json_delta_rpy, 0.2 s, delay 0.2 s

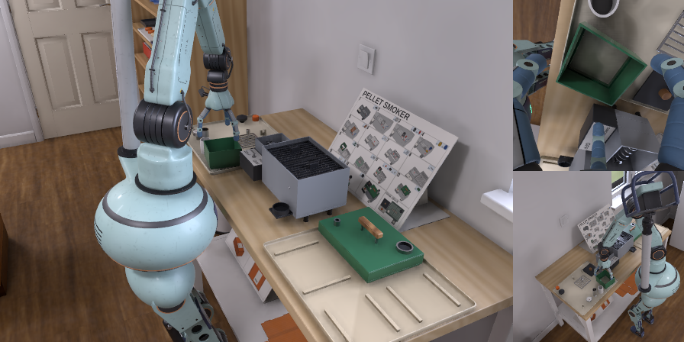R 243 267 125, 0 0 -100, 99 -14 0, 131, tips 0 -73 147, 64 37 146, -63 36 147. Base. Camera -236 -1088 786, 36 79 -50, 91 -41 -1

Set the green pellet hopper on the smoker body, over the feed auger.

{"arm": {"position": {"x": 1.4, "y": 0.3, "z": -28.3}}}
